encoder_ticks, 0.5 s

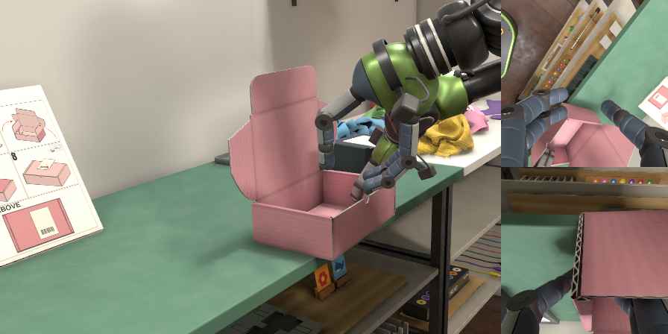R joints -35 -6 81 -50 -90 -32, 443 -133 850, 49 -11 -86, 10 99 -7, 5, tips 0 -8 143, 12 15 147, -12 13 146. L joints 1 -46 130 -31 -21 -133, 335 242 1012, 47 -3 -88, 83 37 42, 37, tips 0 28 146, 12 -27 147, -12 -27 146. Torso joints 798. Base. Camera 112 851 1189, 49 -83 -26, -87 -49 -6
1647,1977,2971,1474,1027,1687,5,0,-8,143,12,15,147,-12,13,146,2065,1522,3529,1694,1808,532,37,0,28,146,12,-27,147,-12,-27,146,798,0,0,2048

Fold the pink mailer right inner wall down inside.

1656,1985,2958,1474,1036,1684,0,0,-3,141,12,9,145,-12,4,143,2053,1534,3524,1683,1792,544,38,0,28,146,12,-27,147,-12,-26,146,798,35,-14,2045
